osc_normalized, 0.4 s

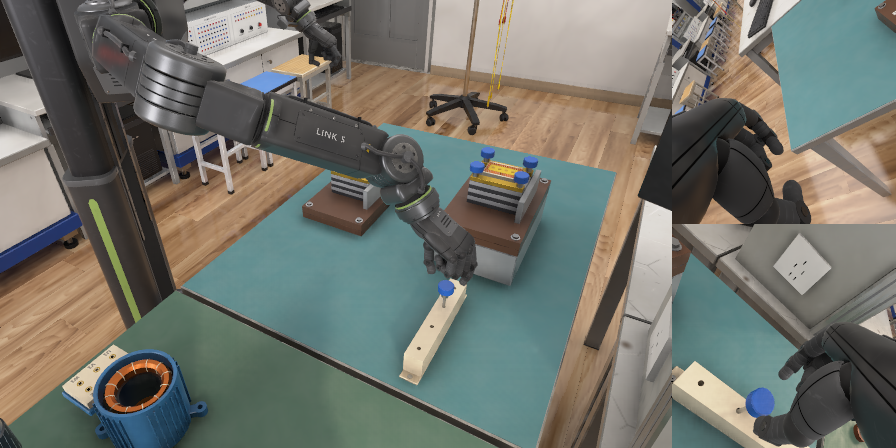R 569 -531 113, 0 0 -100, 79 -61 0, 24, tips 13 14 105, 13 65 106, 5 37 62, -8 34 55, -18 33 50. L 453 288 182, 0 0 -100, -93 38 0, 16, tips 14 -20 90, 14 -59 92, 5 -36 62, -8 -34 55, -18 -33 50. Base. Camera 354 -1074 617, 7 81 -58, 99 -11 -3

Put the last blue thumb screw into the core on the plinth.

[0.003, 0.002, -0.096, -0.011, -0.007, -0.014, 0.40, 0.000, 0.000, 0.000, 0.000, 0.000, 0.000, 0.000, 0.000, 0.000, 0.000, 0.000, 0.000, 0.000, 0.000, 0.000, 0.000, 0.000, 0.000, 0.000, 0.000, 0.000, 0.62, 0.000, 0.000, 0.000, 0.000, 0.000, 0.000, 0.000, 0.000, 0.000, 0.000, 0.000, 0.000, 0.000, 0.000, 0.000, 0.000, 0.000, 0.000]
